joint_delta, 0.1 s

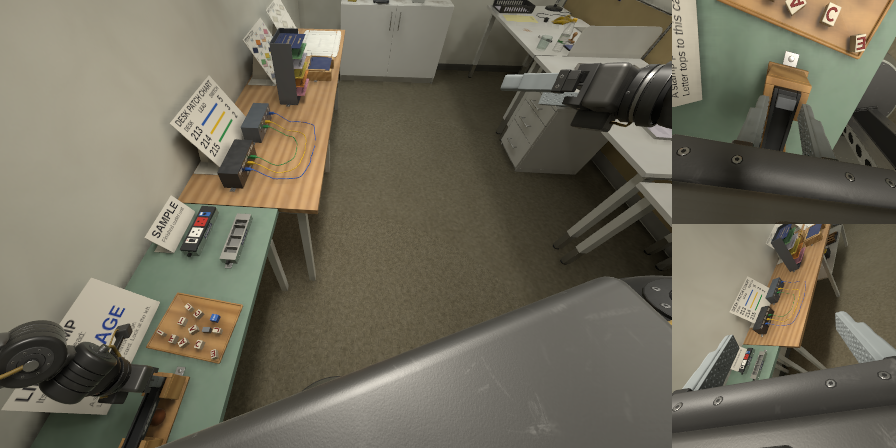R joints 58 118 -45 142 -25 -8 -40, 420 -453 640, 91 18 -36, 4 -93 -37, 110. L joints 69 58 -120 116 -48 -31 -63, 329 379 123, 4 1 -100, -38 -93 -2, 34. Torso joints 916. Camera 121 -23 844, 57 -19 -80, -32 -95 0

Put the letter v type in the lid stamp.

R499499501500499500500500 L472493504543536333547500
